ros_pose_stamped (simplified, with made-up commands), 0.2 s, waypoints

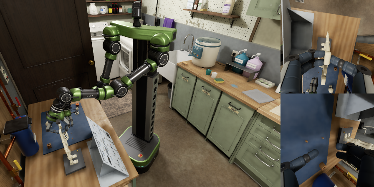R 613 -274 97, 38 56 -74, 20 73 66, 39, tips 0 -29 130, 12 28 130, -12 28 131. L 804 -35 346, 11 15 -98, 88 -47 3, 8, tips 0 13 129, 12 -12 130, -12 -13 130. Base. Camera 1125 692 1069, -71 -43 -55, -52 85 2
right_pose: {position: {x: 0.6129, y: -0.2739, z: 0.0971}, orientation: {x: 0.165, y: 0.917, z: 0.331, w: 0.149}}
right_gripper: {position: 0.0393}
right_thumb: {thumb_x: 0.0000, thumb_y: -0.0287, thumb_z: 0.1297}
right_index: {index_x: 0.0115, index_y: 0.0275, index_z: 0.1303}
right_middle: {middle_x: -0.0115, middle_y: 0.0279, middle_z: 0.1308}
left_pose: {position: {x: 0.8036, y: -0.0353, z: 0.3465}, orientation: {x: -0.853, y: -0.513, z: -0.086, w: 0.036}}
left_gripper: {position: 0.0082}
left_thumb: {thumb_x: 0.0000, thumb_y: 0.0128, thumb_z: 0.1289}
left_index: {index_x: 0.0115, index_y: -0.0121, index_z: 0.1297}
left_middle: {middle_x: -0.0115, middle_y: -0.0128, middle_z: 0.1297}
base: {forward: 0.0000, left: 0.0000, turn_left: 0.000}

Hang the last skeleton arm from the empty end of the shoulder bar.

right_pose: {position: {x: 0.6128, y: -0.2736, z: 0.0970}, orientation: {x: 0.165, y: 0.917, z: 0.331, w: 0.149}}
right_thumb: {thumb_x: 0.0000, thumb_y: -0.0288, thumb_z: 0.1296}
right_index: {index_x: 0.0115, index_y: 0.0276, index_z: 0.1302}
right_middle: {middle_x: -0.0115, middle_y: 0.0285, middle_z: 0.1307}
left_pose: {position: {x: 0.8045, y: -0.0339, z: 0.3412}, orientation: {x: -0.853, y: -0.513, z: -0.086, w: 0.036}}
left_gripper: {position: 0.0000}
left_thumb: {thumb_x: 0.0000, thumb_y: 0.0013, thumb_z: 0.1230}
left_index: {index_x: 0.0115, index_y: -0.0006, index_z: 0.1229}
left_middle: {middle_x: -0.0115, middle_y: -0.0023, middle_z: 0.1234}
